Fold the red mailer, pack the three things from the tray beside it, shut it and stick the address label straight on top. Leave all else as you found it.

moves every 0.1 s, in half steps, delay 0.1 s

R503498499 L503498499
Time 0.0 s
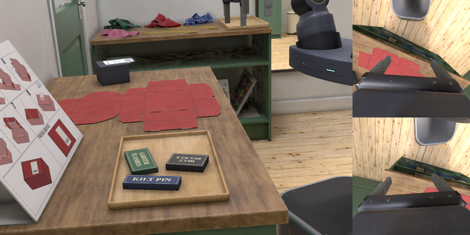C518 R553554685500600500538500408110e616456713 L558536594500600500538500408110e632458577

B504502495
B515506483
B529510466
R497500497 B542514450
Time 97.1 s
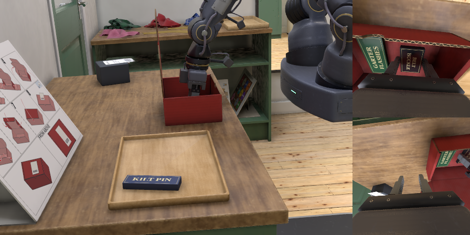C518 R512569620450587499503500400041e583457646 L504598559483599500504500400068e561477563

hold
L504474498
L508430500
L510402493e564452492
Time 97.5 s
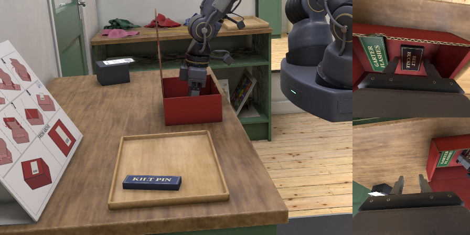C518 R512569620450587499503500400041e583457646 L505595559483599500504500400069e562476563

L511404483
L512424461500502500500
L512452435500504500500
L513472409500504500500
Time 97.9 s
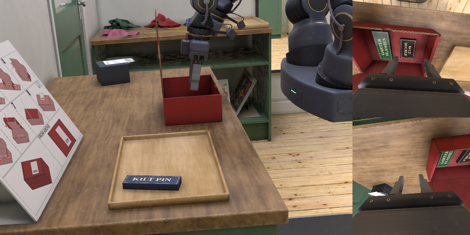C518 R512569620450587499503500400041e583457646 L507576554483598500503501400069e574467559

L512488395498506500500
L512494391498506500500
L514496389500506500500e490486432
L510496391500504500500e488490435
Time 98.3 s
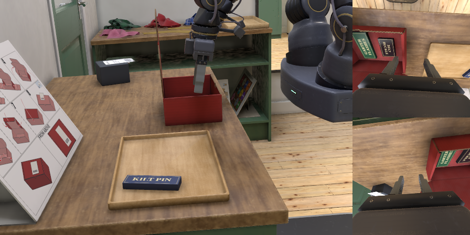C518 R512569620450587499503500400041e583457646 L509574532483598501499500400069e574461544

L504496392500504500500e484496433
L492498394500506500500
L478500395498506500500
L466502400498506500500
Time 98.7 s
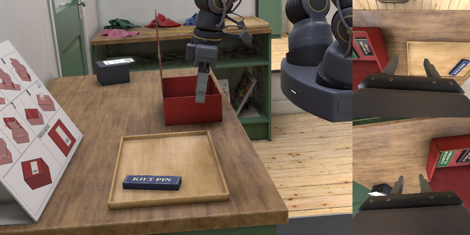C518 R512569620450587499503500400041e583457646 L509574509483598502495501400069e571460529

L458504398500506500500
L454506402500506500500
L454504402500506500500
L454504402500506500500
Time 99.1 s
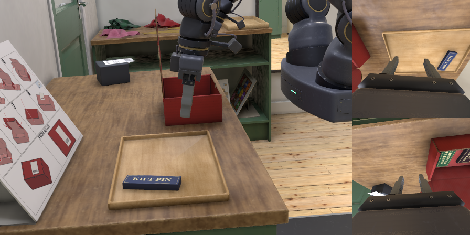C518 R512569620450587499503500400041e583457646 L499575487483599502490501400069e562465517

L454504400498506502500e455544454
L454504400498506502500e455550454
L456504404500506502500e457554448
L454504400500506500500
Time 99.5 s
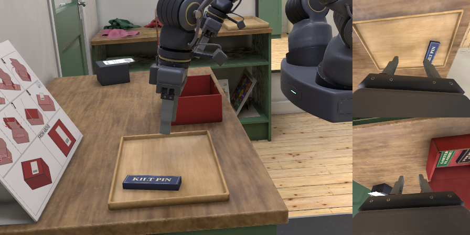C518 R512569620450587499503500400041e583457646 L489576466483599503485500401069e552474506

L454504402500506500500
L466502424500506502500
L484500463
hold
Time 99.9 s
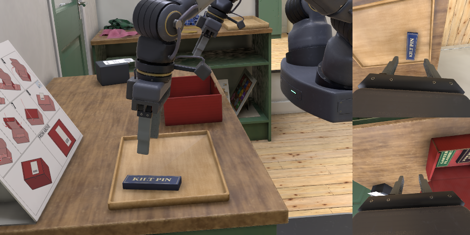C518 R512569620450587499503500400041e583456646 L481577448484599504481501402069e545487494

hold
hold
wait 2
L502496502
hold
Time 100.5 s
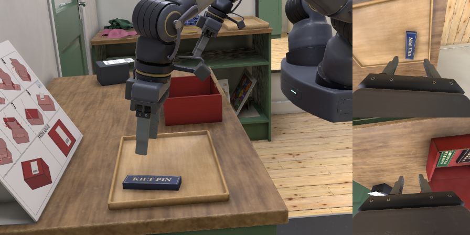C518 R512569620450587499503500400041e583456646 L480577448483598504481501402069e544488493

hold
L502498502
hold
L502504502500500500497
L502538504
L502574508
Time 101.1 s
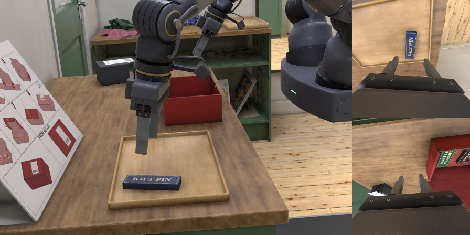C518 R512569620450587499503500400041e583456646 L481577448483598504481501402069e544488494

L502582508
L502568506
L502550502
L502538502
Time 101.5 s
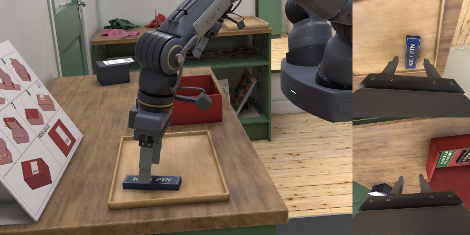C518 R512569620450587499503500400041e583456646 L480593449483598504481501402069e541495492

L502518502
hold
L502498500
hold
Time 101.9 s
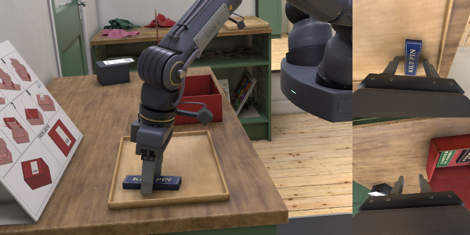C518 R512569620450587499503500400041e583456646 L481598450483598504481501402066e540497491

hold
hold
L502496500498500500494
hold
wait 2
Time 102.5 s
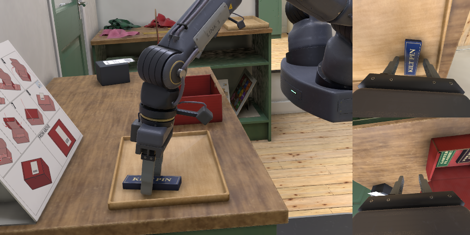C518 R512569620450587499503500400041e583456646 L481598449483599503481500402061e540497491

L502498502500500500494
hold
L500498502500500500494
hold
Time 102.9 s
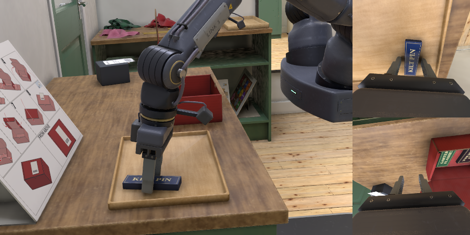C518 R512569620450587499503500400041e583456646 L481598449483599503481500402049e540497491

L502498500500500500494
hold
L502498502500500500494
hold
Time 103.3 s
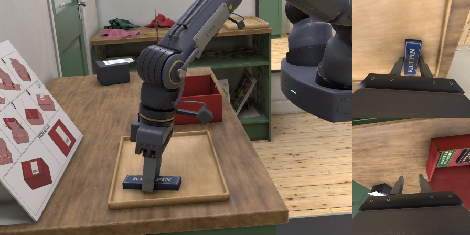C518 R512569620450587499503500400041e583456646 L481598449483599503481500402037e540497491

L502498502500500500494
hold
hold
hold
L502478504500500500494e503490510
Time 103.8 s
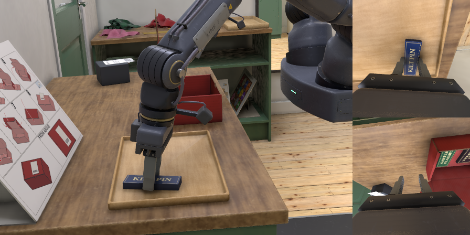C518 R512569620450587499503500400041e583456646 L481598449483599503481500402035e540497491

L507442510e511466519
L516428533500498502500e522444531
L531446560500496500500
L541466584500494500500
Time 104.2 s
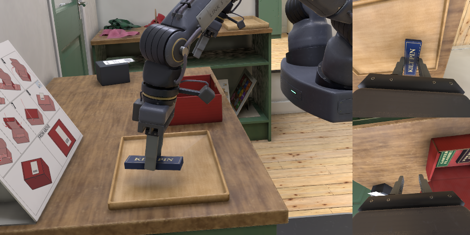C518 R512569620450587499503500400041e583456646 L483588454482598503482500402035e542490495

L545474594500492500500
L547476593500492498500
L547476591500492498500
L545476594500492500500e537452558
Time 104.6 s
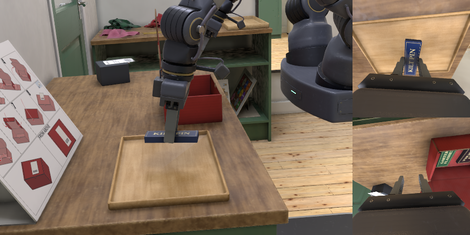C518 R512569620450587499503500400041e583457646 L492582473483598502488500401035e550476506

L548478595500492500500e541456560
L548478595500492500500e543460558
L547478591502494498500e547466553
L543476592502494498500
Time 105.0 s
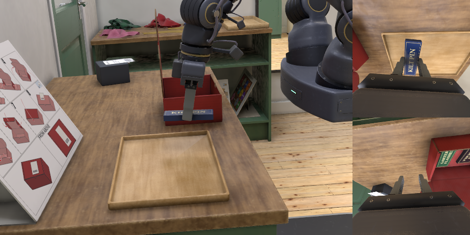C518 R512569620450587499503500400041e583456646 L502578493482598501494500400035e560466519

L541478594500492500500
L534482598500494500500
L522488597500496500500
L510492600500496500500
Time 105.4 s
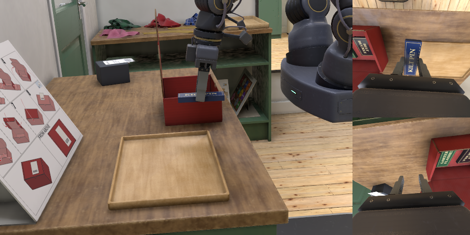C518 R512569620450587499503500400041e583457646 L509574514482598500498500400035e570460530

L500496602e514506571
L494498607502498500500e510512574
L490498605502498500500
L490498605
